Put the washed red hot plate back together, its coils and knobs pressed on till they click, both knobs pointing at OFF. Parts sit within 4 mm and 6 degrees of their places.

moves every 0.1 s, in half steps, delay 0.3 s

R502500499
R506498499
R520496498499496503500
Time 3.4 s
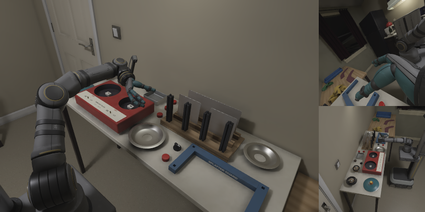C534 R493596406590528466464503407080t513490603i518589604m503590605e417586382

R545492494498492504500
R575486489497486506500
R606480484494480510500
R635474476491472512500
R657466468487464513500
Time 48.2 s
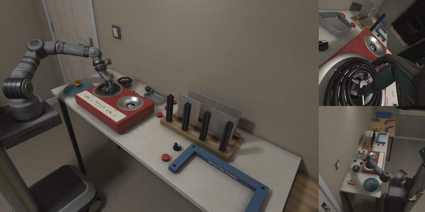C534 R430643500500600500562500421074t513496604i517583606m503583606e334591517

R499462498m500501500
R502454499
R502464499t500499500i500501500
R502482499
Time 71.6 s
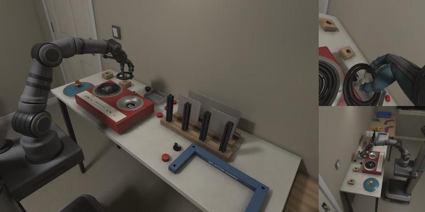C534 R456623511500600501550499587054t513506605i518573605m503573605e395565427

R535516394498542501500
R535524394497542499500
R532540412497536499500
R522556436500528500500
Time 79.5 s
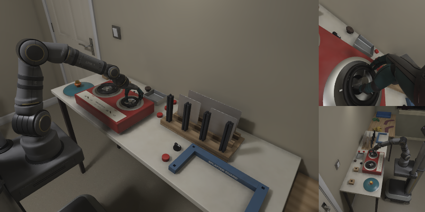C534 R469642474500600500588500548060t513504605i518577605m503577606e391560417

R502482499i499497500m501498500
Rt500501500
hold
hold
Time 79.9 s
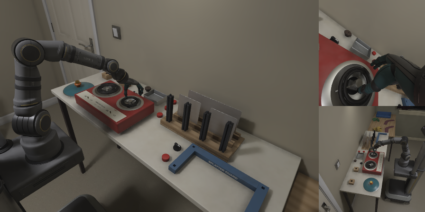C534 R468635474500600500588500548064t513501605i518578605m503578606e390558414

R500482500509500492500t500501500i500497500m500497500
R498464501516500484500t500507500i500492500m500492500
R496446509522500475500t500510500i500488500m500488500
R495438519526498473500t500510500i500488500m500488500
R493428544527496475500t500510500i500488500m500488500
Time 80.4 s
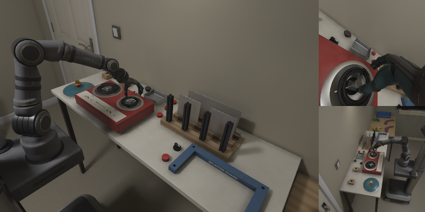C534 R469634474502600501588498548061t513502605i517576605m504576606e390558413

R492422565526496478500t500510500i500495500m500494500
R491430591523496484500t500509500i500495500m500495500e481504534
R491448607517496490500t500507499i500493499m500495499
R492476621513496495500t500501500i500498500m500498500
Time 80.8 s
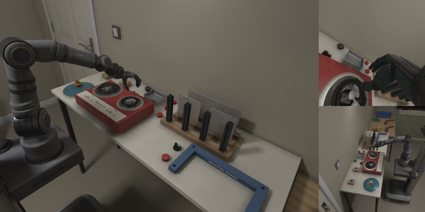C534 R468623478517597517585477547037t513513605i517562605m504562606e388556403

R493508622511496498500t500501500
R494544612505494501500
R494572601502494503500
R497596581497496506500
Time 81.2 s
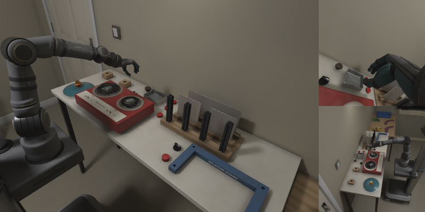C534 R466612497524593529582465545022t513521604i517555605m504556605e384558413

R498610564492496507500
R500612544482496513500
R501608530472498516500
R504594519466498520500
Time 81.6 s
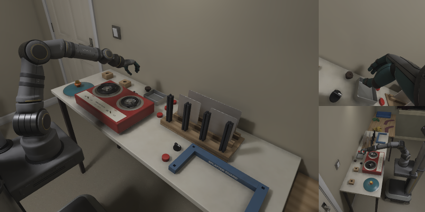C534 R465623516521593531581466547023t513521605i517557605m504557606e386566430

R503580510465498519500
R503568505474498515500
R501560502484500509500
R500542500
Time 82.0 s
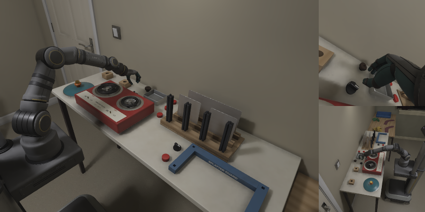C534 R464644523512598516583481553023t513521605i517557605m504557606e394575441

hold
hold
hold
R502498499
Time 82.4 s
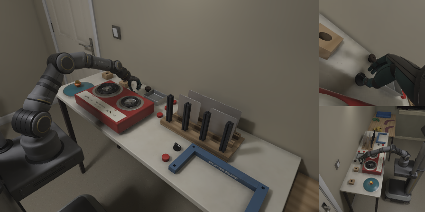C534 R464655523505600503584494555023t513521605i517557605m504557606e399582445

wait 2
R502510499
R502522499500498500500
R502526499
R502520499
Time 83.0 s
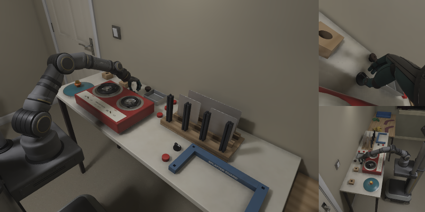C534 R464656523505600503584494555023t513521605i517557605m504557606e399582445

hold
hold
hold
R501500497t500504500i500497500m500497500
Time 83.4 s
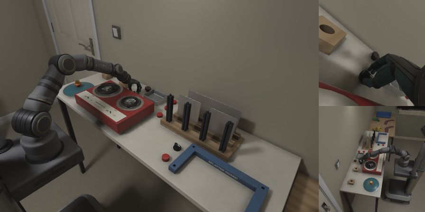C534 R464660523505600503583494555023t513521605i517557605m504557606e399584446

R501502497t500506500i500495500m500494500
Ri500494500
Rt499506500i500494500m500494500
Rt499505500i500494500m500494500
R500494500t500505500i500494500m500494500
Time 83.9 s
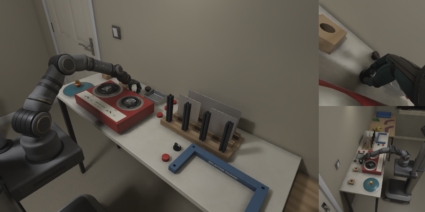C534 R464660523505600503583494555016t513525605i517554606m504553606e399584446

R500470500500494500500t500502499i500498499m500499499
R499442498500486500500t501508497i500496498m500498498
R497420495498472501500t501514495i500494497m500497498
R492410491498462501500t501516495i500491497m500496498
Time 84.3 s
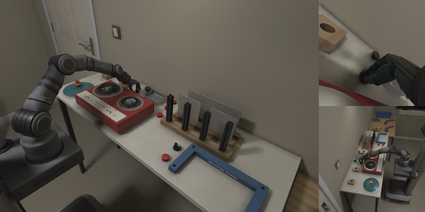C534 R464660523505600503583494555008t513528606i518549606m504548606e399584446

R486410488499456503500m500495498
R477414481499454503500t501514495
R470422476498454501500
R463428473498454501500
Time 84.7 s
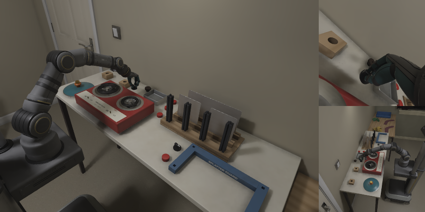C534 R463646522504600503571494570006t513530605i518549605m504549606e402577440

R458438469498454501500
R454446465499454503500
R449456461499454503500
R443464459499456503500
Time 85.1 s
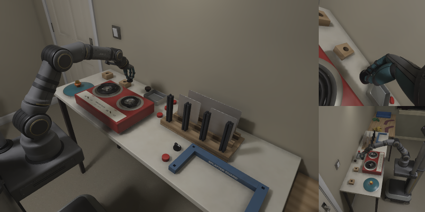C534 R457632518503600504548495587006t513530605i518548606m504549606e406569428

R442474457499456503500
R440480457499454503500
R440486454499454503500
R439492455501454502500
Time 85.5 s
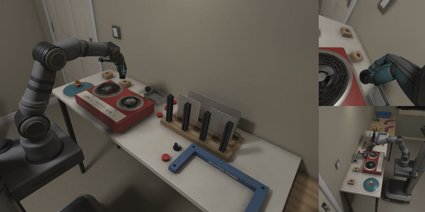C534 R447624511501600504521496598006t513530605i518548606m504549606e405564418

R439498455501454502500
R439502455499454503500
R438506453499454503500
R438510453499456503500
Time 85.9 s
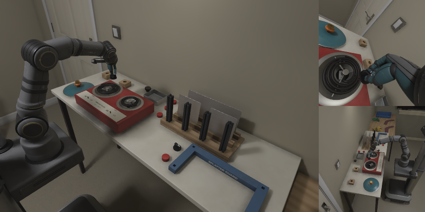C534 R436621503500600504492496600006t513530605i518548606m504549606e402560410

R437514451501456502500
R437518451501454502500
R435524453501454502500
R435528453501454502500
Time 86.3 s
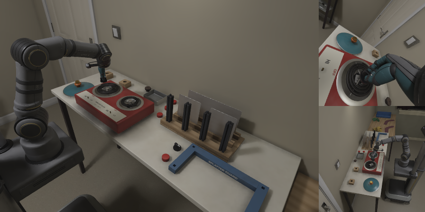C534 R424622494498600504464495593006t513530605i518548606m504549606e397558406

R438538453501456502500
R441546456500458500500
R458554469500468500500
R478554483500480500500
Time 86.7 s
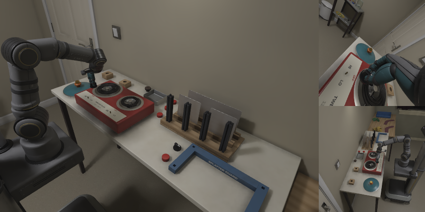C534 R411627485496600505439494579006t513530605i518548606m504549606e391556403

R494538494
Rt502513495i498490496
hold
R503500501498500501500
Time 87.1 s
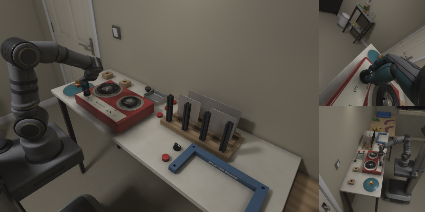C534 R404637480496600504425494566006t513530605i518548606m504549606e391556403

hold
hold
R500498500
hold
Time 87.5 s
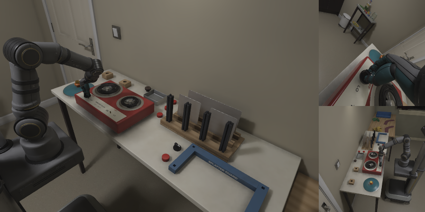C534 R404638480495600504425494566006t513530604i517548605m504548605e392557404

hold
R503500501501494502500
R503502501502490503500
R503506501502492503500
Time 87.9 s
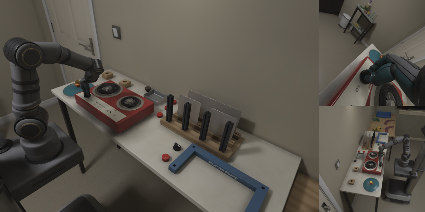C534 R404638480495600504425494566006t513530604i517548605m504548605e393557404

R501510502
R501510502
R500508500
R502506499
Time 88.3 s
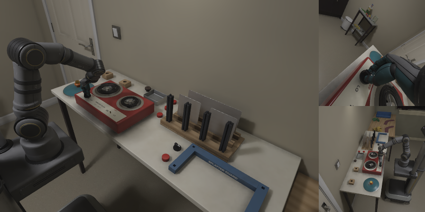C534 R404639480493600504422492562006t513530604i517548605m504548605e395557405

R502502499
hold
hold
R502506499
